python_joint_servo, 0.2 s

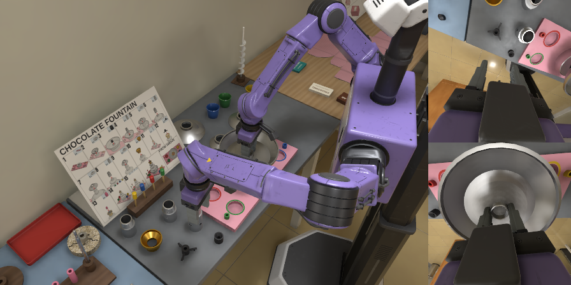R joints 144 -13 40 102 -7 -51 78, 405 40 137, 0 0 -100, -16 -99 0, 38. L joints 163 52 10 109 -34 -84 40, 458 376 217, 0 0 -100, -12 -99 0, 52. Torso joints 742. Base. Camera 208 963 1116, 23 -67 -71, -95 -33 0
right.servo_j([2.513, -0.235, 0.704, 1.782, -0.123, -0.889, 1.365])
right.gripper.move(0.038)
left.servo_j([2.843, 0.915, 0.180, 1.894, -0.587, -1.467, 0.694])
left.gripper.move(0.052)
torso.move(0.742)
base.move(0.000, 0.000, 0.000)

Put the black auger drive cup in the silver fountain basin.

right.servo_j([2.435, -0.259, 0.685, 1.778, -0.210, -0.816, 1.497])
right.gripper.move(0.028)
left.servo_j([2.754, 0.952, 0.172, 2.018, -0.769, -1.299, 0.703])
torso.move(0.743)
base.move(0.000, 0.000, 0.001)
